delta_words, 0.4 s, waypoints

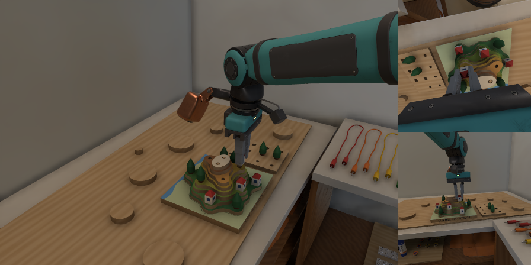R 100 435 666, 0 100 0, -49 0 -87, 18. Camera 503, 0 49 87, 100 1 0

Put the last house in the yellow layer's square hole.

R right 1 down 9 cw 1 close 3
